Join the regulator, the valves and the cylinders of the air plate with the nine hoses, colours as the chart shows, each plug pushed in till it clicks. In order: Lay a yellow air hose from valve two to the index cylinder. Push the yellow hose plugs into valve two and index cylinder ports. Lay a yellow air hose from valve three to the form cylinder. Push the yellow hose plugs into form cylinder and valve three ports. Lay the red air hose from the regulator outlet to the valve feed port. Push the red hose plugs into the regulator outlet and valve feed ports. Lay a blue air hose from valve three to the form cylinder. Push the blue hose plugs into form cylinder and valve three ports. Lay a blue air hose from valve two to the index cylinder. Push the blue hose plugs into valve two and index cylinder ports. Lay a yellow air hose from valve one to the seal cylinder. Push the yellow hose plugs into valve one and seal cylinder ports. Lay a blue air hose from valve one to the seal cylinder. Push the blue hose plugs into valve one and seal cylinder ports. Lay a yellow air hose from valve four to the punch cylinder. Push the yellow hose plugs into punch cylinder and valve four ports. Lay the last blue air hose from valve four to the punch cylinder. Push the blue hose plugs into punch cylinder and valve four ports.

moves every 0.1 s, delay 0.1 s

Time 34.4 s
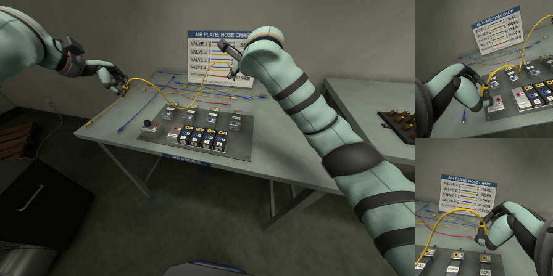C547 R521550371455574550556480581003t515528590i516549591m505538553e573563287 L443549345545589503502502400002t515472590i515452591m505462553e377537267 E509533

R516509508505508515500 L553507504504492484500
R515510508505508515500e507515494 L553507504503492484500
R514519507504507514500 L553507504503491484500
R512531506503506512500 L552509504504491484500
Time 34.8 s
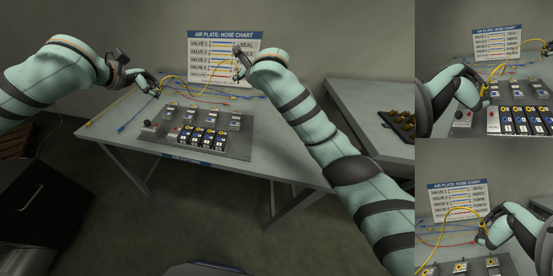C547 R527554376446558561569489572003t515528590i516549591m505538553e577571284 L466552347564576513515505401002t515472590i515452591m505462553e383545278 E509533

R508539503502504507500 L548516504503493485500
R503541500 L541525503503494487500
R500536499501500500500e503517491 L525536501502496492500
R500530498e503512493 L510542499501498497500
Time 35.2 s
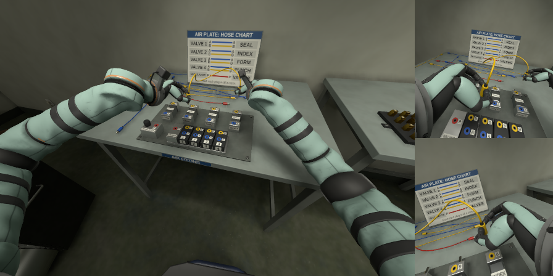C547 R530570378444550565574495567003t515528590i516549591m505538553e578582279 L487560350577560524527504404002t515472590i515452591m505462553e394558289 E509533

R500524498e501510494 L502539499t501491496i502509494
R500518498e499507496 L500533499t500495498i501506497m500500499
R500511498 L500528499
L501522499
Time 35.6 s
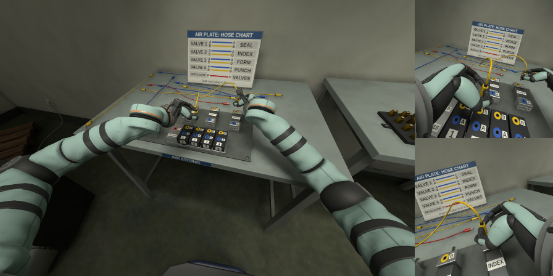C547 R530582378444550566574494568003t515528590i516549591m505538553e579587276 L490577350578557526528504404002t515472590i515452591m505462553e396570287 E509533

L500511499
L500502498
hold
L501498499
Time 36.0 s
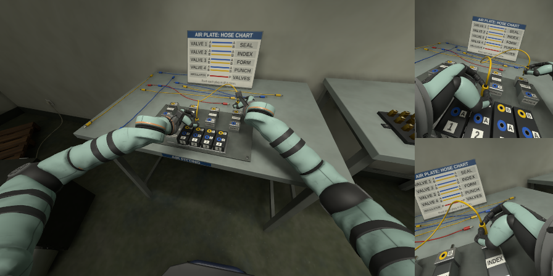C547 R530583378444550566574494568003t515528590i516549591m505538553e579587276 L490584350578558526528504404003t515473590i515452592m505462552e396575286 E509533

R501498499
hold
hold
hold
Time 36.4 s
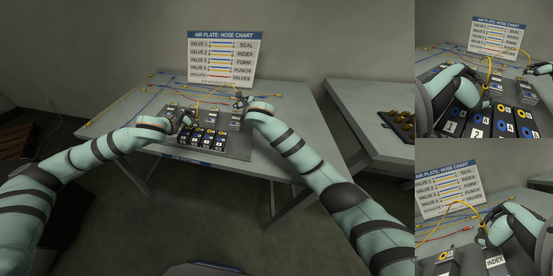C547 R530583378444550566574494568003t515528590i516549591m505538553e579587276 L490584350578558526528504404003t515473590i515452592m505462552e396575286 E509533

hold
R500501498501500500500 L500501498501500498500
R500503498502500500500 L500503498501500497500
R499504498 L500504498
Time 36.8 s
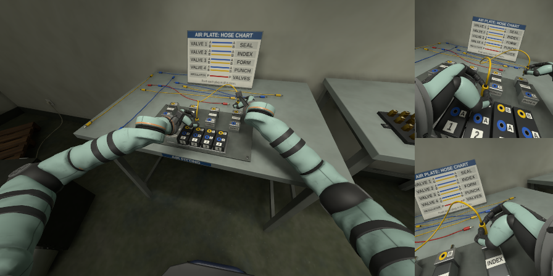C547 R530584378444550566574494567003t515528590i516549591m505538553e579587276 L490584350578556526528505404003t515473590i515452592m505462552e396575285 E509533

R500505499 L500504499
R501505499 L500504499
R501504499 L500504499
R500504498 L501504499
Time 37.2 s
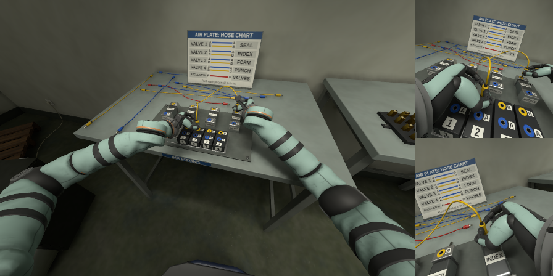C547 R530586378444549566574493567003t515528590i516549591m505538553e579589275 L490586350579555526528504404003t515473590i515452592m505462552e396577284 E509533

R500503498 L501503498
R501501499 L500501498
L500500499
Rt501506497i501493496 Lt501493498i502507496m500500501
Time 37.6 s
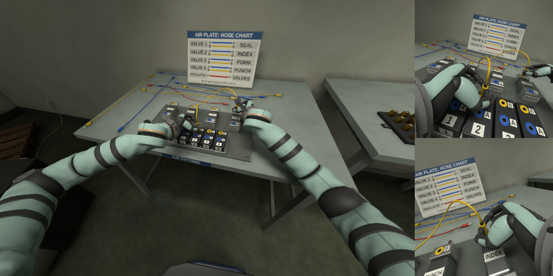C546 R530588378444549567574493567003t515528590i516549591m505538553e579590275 L490588350579555526528504404003t515473590i515452592m505462552e396579284 E509533

R500500499t501508497i501492496 Lt501492497i502509495
Rt501509496i502491495 Lt501490496i502510494
Rt501511495i502489494 Lt501489495i502511493
Rt501512494i502488493 Lt501488494i501512492
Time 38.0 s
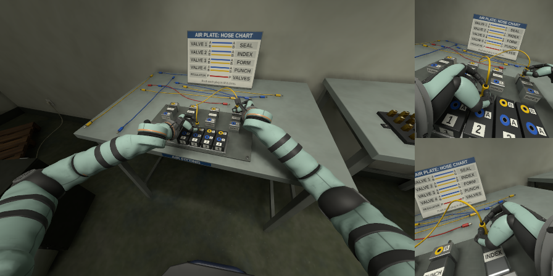C546 R530588378444549567574493567003t515528590i515549591m505538553e579590275 L490588350579555526528504404002t515472590i517452592m505462553e396579284 E509533

L501499499t501487494
Rt501513494
hold
hold
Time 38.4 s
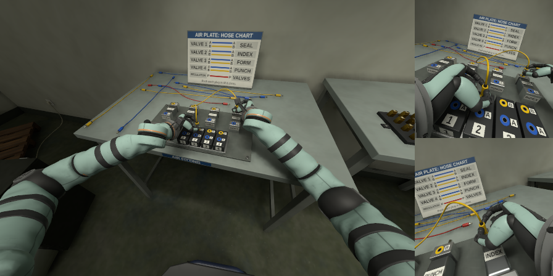C546 R530588378444549566574493567002t515528590i518548591m505538553e579590275 L490588350579555526528504404002t515472590i516452591m505462553e396579284 E509533

hold
hold
R501501500 L501501499
R501503500 L501503500
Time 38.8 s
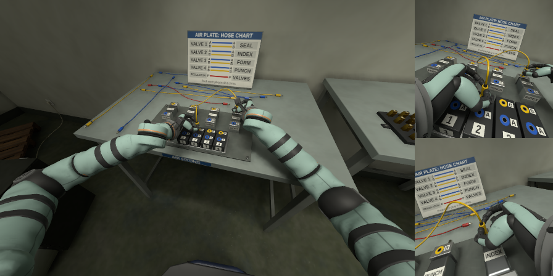C546 R530588378444549566574493567002t515528590i518548591m505538553e579590275 L490588350579555526528504404002t515472590i516452591m505462553e396579284 E509533

R501505500 L501505500
R501506501 L501506500
R501506501
L501503500
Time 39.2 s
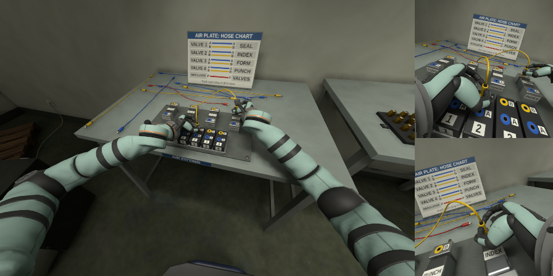C546 R530589379443549567573493567002t516528590i518548591m505538553e578590275 L490590351579555526528505404002t516472590i516452591m505462553e397580284 E509533

hold
hold
hold
R501502500t501512494 L501502500t500488494
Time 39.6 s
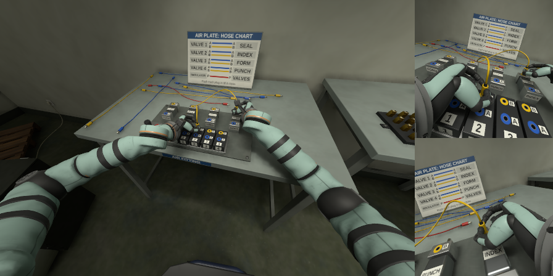C546 R530590379444549567574493567002t516528590i518548591m505538553e578591275 L490590351579555526528505404002t516472590i516452591m505462553e397580284 E509533

R501500500t500506498i499494497 L501500500t500494498i501506497
R501499500t500499500i500499500 L501499500t500501500i500501500
Ri501501500 Li500499500
R500498499t500498500i501502500 L501498499t500502500i500498500
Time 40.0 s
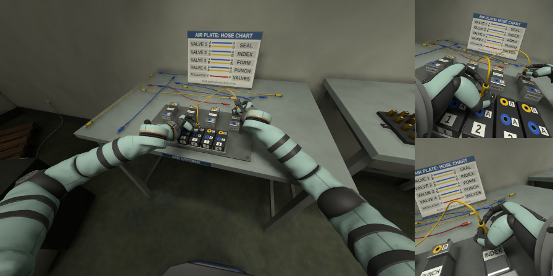C546 R530590379444549566574493567004t516527590i518548591m505538553e578590275 L490590351579555526528504404004t516473590i516452592m505462553e397580284 E509533

R500496499499500498500i500502500 L501495498t500502500i500497500
R500493499497500497500t500499500 L500492498500500501500
R500490498496500497500t500499500 L500491499500500502500
R500490498496500496500e500488507 L501491499499500503500t499499500i499498500m500501504
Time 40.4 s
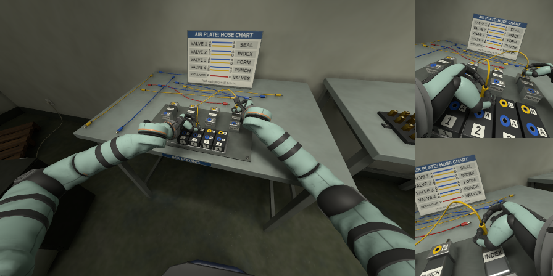C547 R530588378445553565573493568006t516525590i518550591m505538553e578589275 L490588350579556526528504404007t516475590i516449592m505462553e396579284 E509533

R501492499496500497500t499500500i499502500m500499503 L501492498m500501506
R501493499497500498500t499501500m500499506 L501493499500500502500m500501506
Ri498502500m500499506 Lm500500505
R500498498499500499500t499501500i498501500m500500505 L500498499m500500504
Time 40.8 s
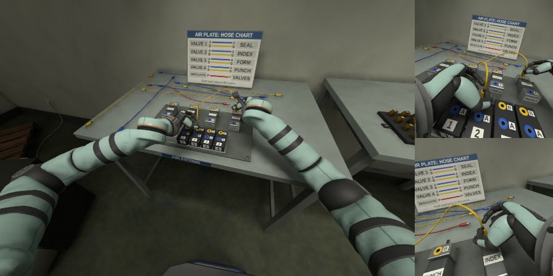C547 R530586378447558562573494568007t516525590i517552591m505536557e578585277 L490586350577559526528505404007t515475590i515447592m505464559e397576285 E509533

Rm500500504 Lm500500502
R501498499 Lm500500501
hold
hold
hold
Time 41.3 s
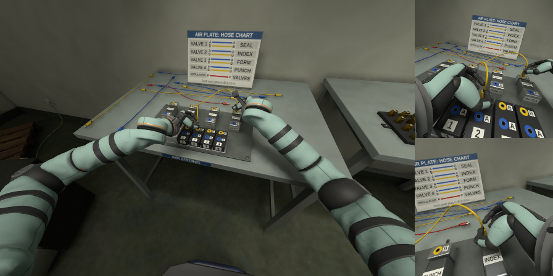C547 R530586378448559562573494568006t515526590i515553591m505536562e578585278 L490586350577559526528505404006t515474590i515447592m505464562e397576286 E509533

Rt500504500i500496500 L500499498t500496500i501505500
R500499499
Rt500504500i500495500 Li501505500
Rt500503500i500495500 Lt499498500i500505500
Ri501495500 Lt499498500i500505500
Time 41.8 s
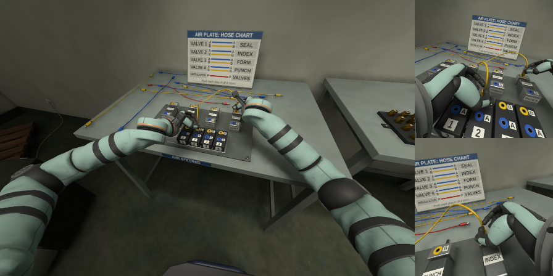C547 R530586378448559562573494568000t515530590i515548592m505536562e578585278 L490586350577559526528505404000t515471590i516452592m505464562e397576285 E509533

Rt500503500i501495500 Lt500497500i501505499
Rt500500499i500498499 Lt500501500i500501499
Rt500504498i500496498m500500499 L500499498t501497499i501504498
R501500498t500507496i501493496m500500497 L500500498t501494497i501507496m500500498
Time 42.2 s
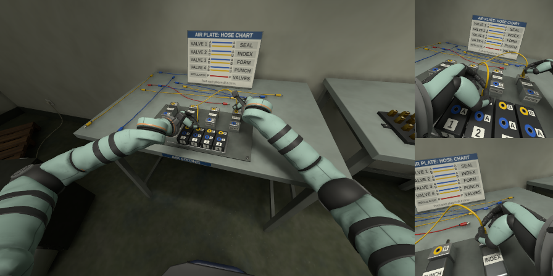C547 R530586378448559562573494568000t515530591i516545592m505536562e578585278 L490586350577559526528505404000t515470591i516455592m505464562e397576285 E509533

R502501497t501508496 L500501499t501492496i502509495m500500497
R502504498i502492495m500500497 L501504499
R501506500t501509496m500500497 L501506500m500500497
R500508501500500500500 L501508501499500500500
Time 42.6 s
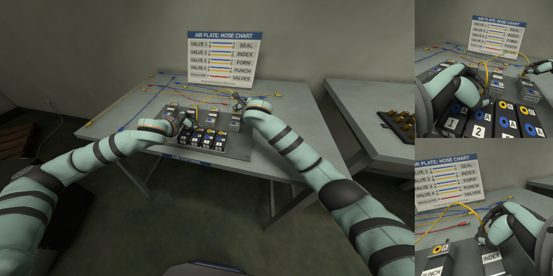C546 R530587378448559562573493568000t516531590i518544591m505536559e578586278 L490586351577559526528505404000t516470590i516455592m505464559e397576286 E509533

R501509502m500500497 L501509501m500500497
R501511503i498494497 L502512502
R501513504 L502514502
R502514504m500500498 L502515503i501507497m500500498
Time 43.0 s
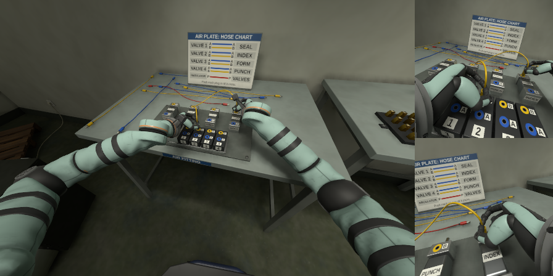C546 R530588380447558562573493568000t518531589i519545591m505536555e578586279 L490588352577558526528505404000t516469589i516456591m505464556e397578287 E509533

R501515504 L501517503
R501515504
Rm500501499 Lm500499498
hold
hold
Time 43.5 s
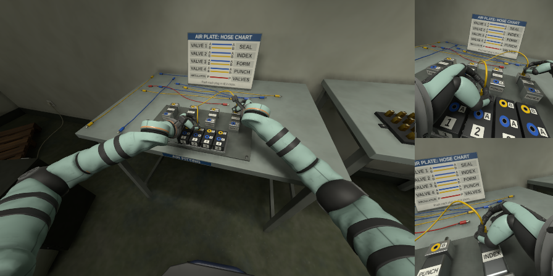C546 R530589381447558562573493568000t518532589i518545591m505537553e577587280 L490589353577558526528505404000t516469589i516456590m505463553e398579288 E509533

hold
R501504503t498505498 L500504501t499494499i501506498m500500501
R501498503t498501500i499498499m500500504 L500498501t499499500i499500500m500500504
R501497502t497495501i498505501m500498506 L500496501t498504501i499493501m500500505e499495502
R502496499t497494501i498509501m500499507 L499496500t498505501i498491501m500500505e498494500
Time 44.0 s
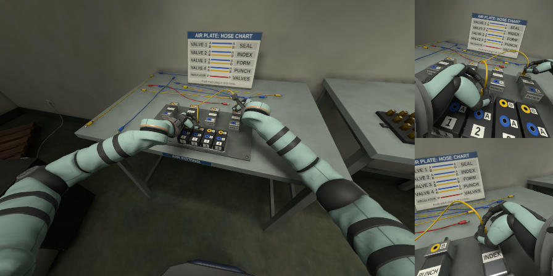C546 R530588380448559562573493568000t517531589i517544590m505537554e577586279 L490588352577559525528504404000t516470589i516456591m505463554e398578287 E509533

R507493490t498495501i498510501m500500505 L492492495t499504501i499492501
R512487481t498496501i498505500m500501504 L484485490t499503501m500500502
R514474478t499499500e517498495 L481472488m500501504
R512463480500499499500t500497500i500503500m500500501e515490500 L480462490500500502500t500503500i500497500
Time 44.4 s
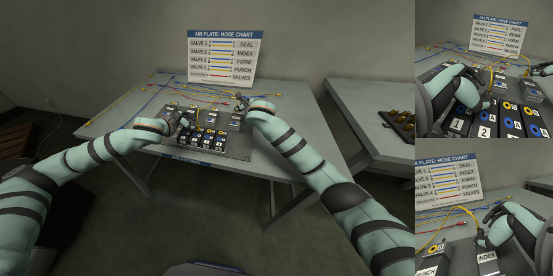C547 R533585375448559562573493568008t515525590i515554591m505536561e580587275 L486585349577559525528504404008t515475590i515447592m505463559e393573283 E509533

R507463484497496494500e509483506 L476464496499501507500
R501468488495494489500i500502500e504477510 L473470500498503512500
R495478493494492486500 L474479503497503516500
R491488496493491485500 L476487505496503518500
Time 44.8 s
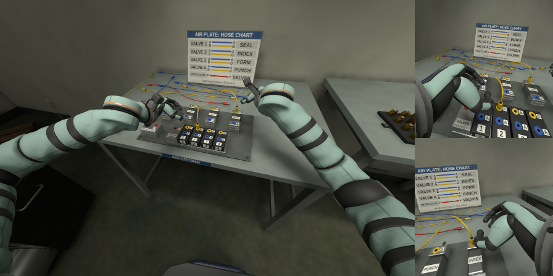C547 R536571368450565557569490572012t514522590i515557591m505536562e585581277 L475571348571566523526506404011t514478590i515444592m505464562e386557281 E509533

R489492497492491485500 L478491506496503518500
R489492497493491485500 L479491505497503518500
R489492497493491486500 L478492505497503518500
R489493496493491486500 L478492505497503518500
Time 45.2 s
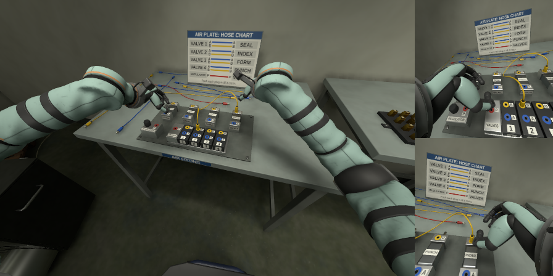C547 R531567367461581543555483582012t514522590i515557591m505536562e582572282 L465567350551584517520507402011t515478590i515444592m505464562e385547280 E509533

R489493496493491485500 L478492504497503518500
R490492497493491485500 L478491504497503518500
R489492497493491485500 L479492505497503518500
R489493496493490485500 L479492505497503518500
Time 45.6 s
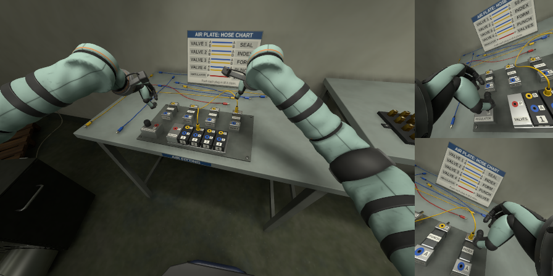C547 R527565366475592529540482590012t514522590i515557591m505536562e577564286 L454564352528595510514507401011t515478590i515444592m505464562e386542281 E509533

R489493496493491485500 L479492505497503518500
R489493496493491485500 L479492505497503518500
R489493496493491485500 L479493504497503518500
R489493496494491485500 L479493504497503518500
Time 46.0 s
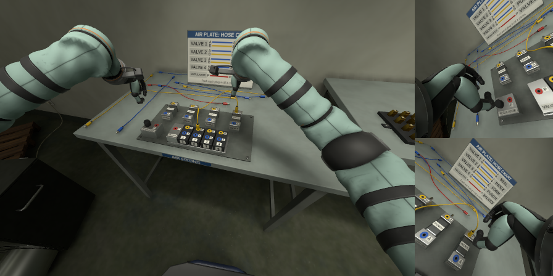C547 R522562364494598516522485596012t514522590i515557591m505536562e569556288 L443561355502600505507505400011t515478590i515444592m505464562e388538283 E509533

R488493496494491486500 L480493504497502517500
R489493496493491486500 L482494504497502516500
R490493496493491486500 L486495503498502513500
R490494496494492487500 L491495502499501509500
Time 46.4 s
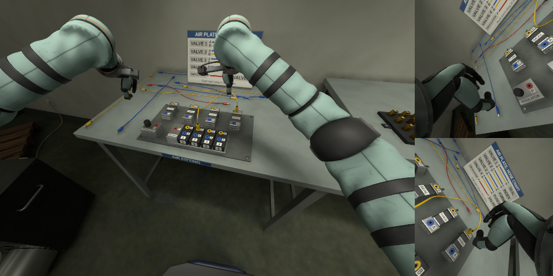C547 R518560363515599507506492600012t514522590i515557591m505536562e560548290 L433559357477597500502501400011t515478590i515444592m505464562e391536284 E509533

R492495496496494490500 L496497500500501505500
R495496496497496493500
R499497497499498496500 L501498498
R501498498
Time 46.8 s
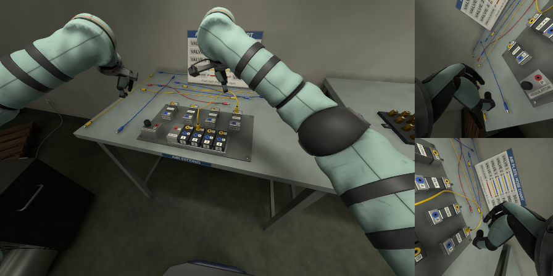C547 R514558362530595502496500600012t514522590i515557591m505536562e552543289 L430558358468595500500500400011t515478590i515444592m505464562e392536285 E509533

R501499498500500500500
hold
hold
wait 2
B502502499
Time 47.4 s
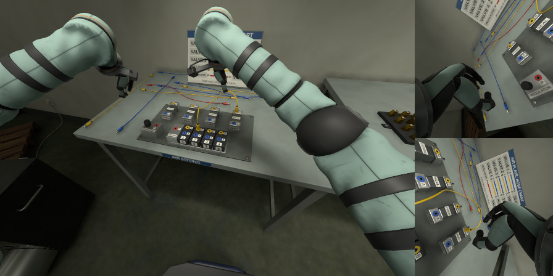C547 R514558362532595501495500600012t514522590i515557591m505536562e552543289 L430558358468595500500500400011t515478590i515444592m505464562e391536285 E509533

B508507495
B517513489
B525520484
B533526479
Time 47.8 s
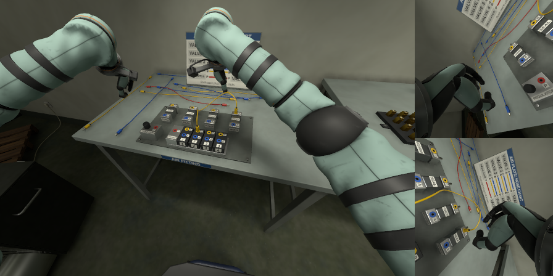C546 R514558363531595502495499600012t514522590i515557591m505536562e551543291 L430557358468595501501501400011t515478590i515444592m505464562e391536287 E508533

B540532474
B545536471
B549538469
B551539468
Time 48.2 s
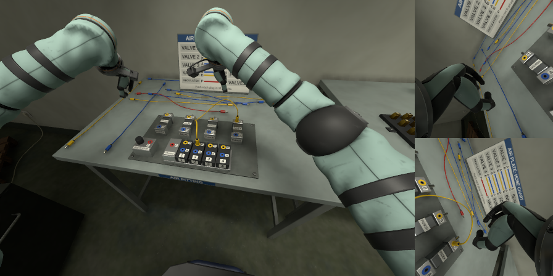C547 R514558362531595502495500600012t514522590i515557591m505536562e551543290 L430558358468595500501500400011t515478590i515444592m505464562e392536286 E509533

B552540467
B551539468
B548537470
B543533473
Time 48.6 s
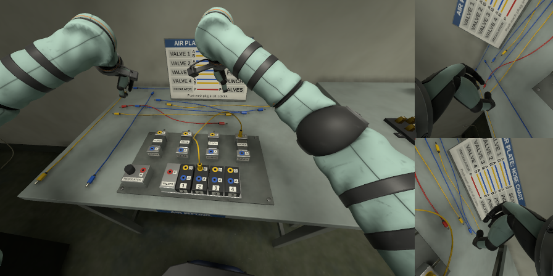C547 R514558362531595501495500600012t514522590i515557591m505536562e552543289 L430558358468595500500500400011t515478590i515444592m505464562e392536285 E509533

B537529476
B530524481
B522518486
B514511491
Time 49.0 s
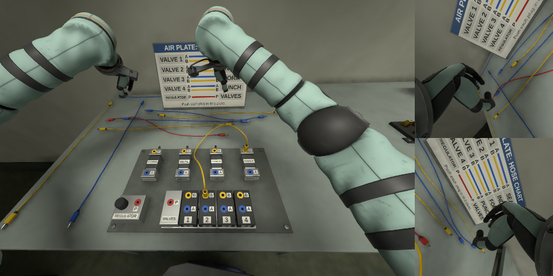C547 R515558361531595501495500600012t514522590i515557591m505536562e553543288 L430558357468595500501500400011t515478590i515444592m505464562e392535284 E509533

hold
hold
hold
hold
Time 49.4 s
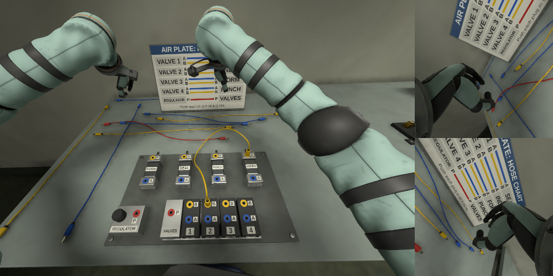C547 R515558361531595501495500600012t514522590i515557591m505536562e553543289 L430558357468595500501500400011t515478590i515444592m505464562e392535284 E509533

hold
hold
hold
hold
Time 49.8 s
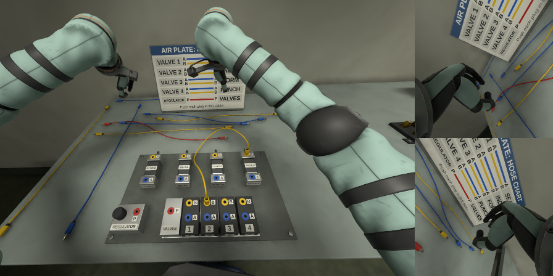C547 R514558362532595501495500600012t514522590i515557591m505536562e552543289 L430558358468595500501500400011t515478590i515444592m505464562e392536285 E509533

hold
hold
R502506498500500496500
R504515498501500492500
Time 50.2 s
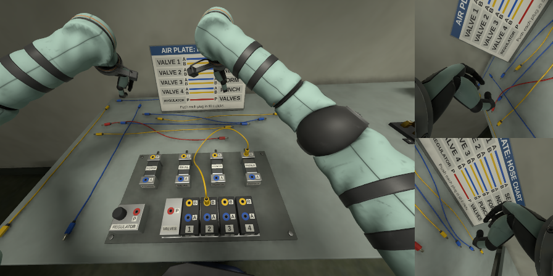C547 R514558362531595502495500600012t514522590i515557591m505536562e552543289 L430558358468595500500500400011t515478590i515444592m505464562e391536285 E509533

R506522498501500489500
R507527498501500486500
R508530497501500484500
R509532497501500483500
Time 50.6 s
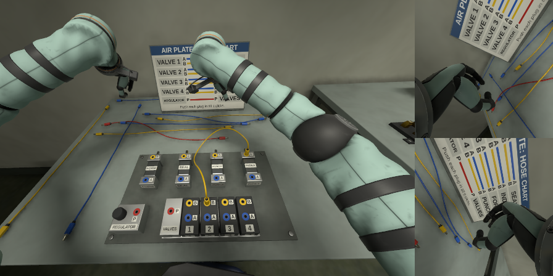C547 R517567362546589503495500600012t514522590i515557591m505536562e551548289 L430558358468595500501500400011t515478590i515444592m505464562e391536285 E509533

R508533498501500483500
R507535498501500484500
R506536498500500488500
R504535498500500493500
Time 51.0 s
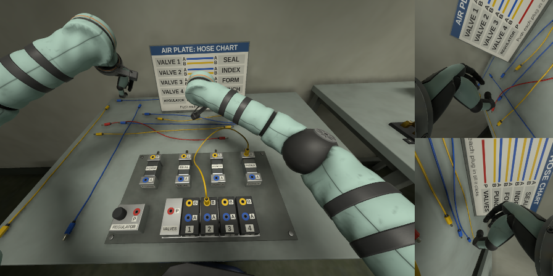C547 R520582362567574504495500600012t514522590i515557591m505536562e549556288 L430558358468595500501500400011t515478590i515444592m505464562e392536285 E509533

R503529498
R502520497
R501510497
hold
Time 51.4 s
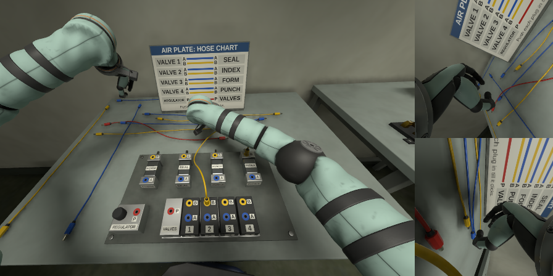C547 R522596362572569504495500600012t514522590i515557591m505536562e547563287 L430558358468595500501500400011t515478590i515444592m505464562e392536285 E509533

hold
hold
hold
R500502499500499500500
R500507498e497499500
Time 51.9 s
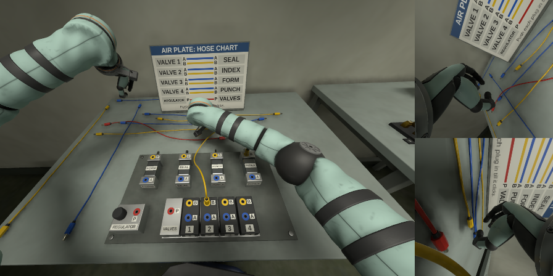C547 R521597362572569504495500600012t514522590i515557591m505536562e547563287 L430558358468595500501500400011t515478590i515444592m505464562e392536285 E509533

R500510498
R500511498500500501500
R500510498
R501507498
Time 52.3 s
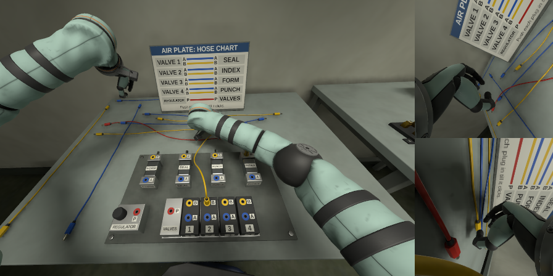C547 R521602362572570504494500600012t514522590i515557591m505536562e547564287 L430558358468595500501500400011t515478590i515444592m505464562e392536285 E509533

R501505498
R501503498
hold
hold
